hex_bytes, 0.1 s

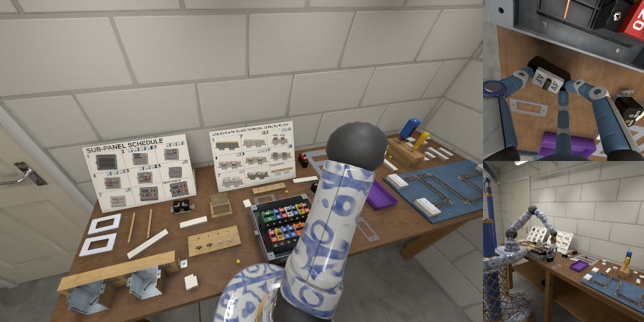R 386 682 423, 0 100 0, -2 0 100, 39, tips 0 -60 146, 10 6 146, -10 6 146. Base. Camera 1625, 0 67 74, 100 0 0

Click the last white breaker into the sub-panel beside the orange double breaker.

800800800800800800C2A80089F8007C07E07E68417D37E5800800800
